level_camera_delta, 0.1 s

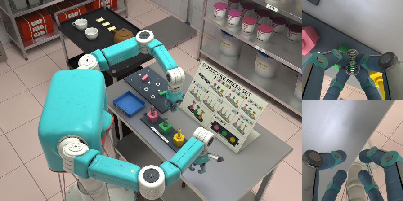R 199 1236 812, -1 100 0, -92 -1 -39, 27, tips 0 -20 123, 20 0 123, 0 20 123, -20 0 123. L 105 1194 1144, -1 100 0, 91 0 41, 13, tips 0 14 122, 14 0 122, 0 -13 122, -12 0 121. Base. Camera 1339, 0 71 71, 100 1 0

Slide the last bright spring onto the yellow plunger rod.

R500500500500500500501t500500500i500500500m500500500r500500500 L511488450500500500487t500492496i488500494m500512493r511500494 B500500500
